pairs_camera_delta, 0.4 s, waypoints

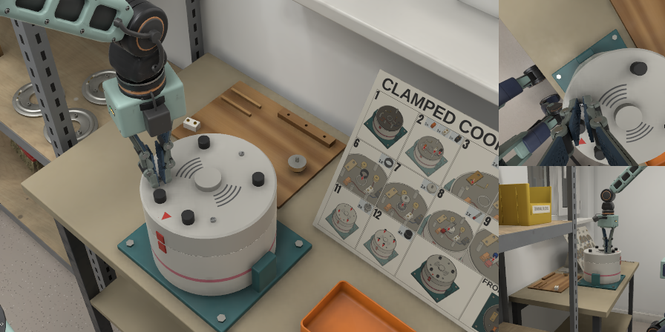R -138 9 1102, 2 66 75, 88 -37 30, 7. Base. Camera 1754, -2 -66 -75

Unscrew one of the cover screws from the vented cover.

position x=+0 y=+0 z=+0 rotation rx=-0.9 ry=-31.3 rz=-35.9 grip=-7 | base forward=+0 left=+0 turn_left=+0.0
